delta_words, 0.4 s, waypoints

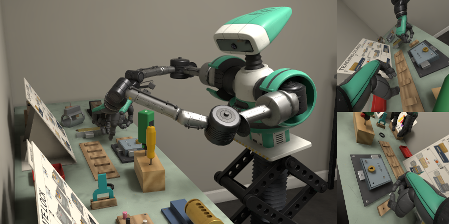R -183 506 1619, 4 100 6, -55 7 -84, 0, tips 17 35 106, 19 54 107, 6 43 69, -10 41 61, -22 40 55. L -214 441 1357, -13 99 9, 48 14 -87, 29, tips 15 -24 125, 23 -68 125, 6 -69 125, -10 -40 66, -21 -39 60. Base. Camera 577, 0 26 97, 100 1 0

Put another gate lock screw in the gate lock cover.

R right 45 down 10 near 40 cw 12 open 1t500501499i500499499m500500500r500500500l501499501 L right 0 ccw 1t500500500i500500500m499499500r500500500l500500500 B500500500
